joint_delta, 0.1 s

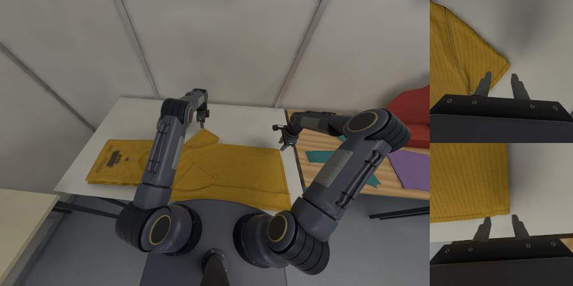R joints 22 51 8 80 -35 49 -84, 541 -341 83, 0 0 -100, 100 0 0, 42. L joints -12 75 -23 44 2 63 -85, 662 147 84, 0 0 -100, 100 0 0, 40. Torso joints 593. Base. Head 6 56. Camera 46 6 795, 55 6 -83, 10 -100 0

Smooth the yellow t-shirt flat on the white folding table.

R500504499499499497501500 L501502500502500496500500
